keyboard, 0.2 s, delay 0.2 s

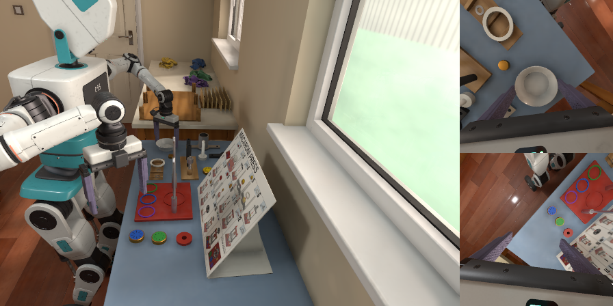R -252 519 625, 0 100 0, 73 0 68, 128. L -274 752 1389, 0 100 0, -90 0 44, 111. Base. Camera 786, 4 49 87, 100 -9 0

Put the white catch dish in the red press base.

L> d2 r22 s10 x10
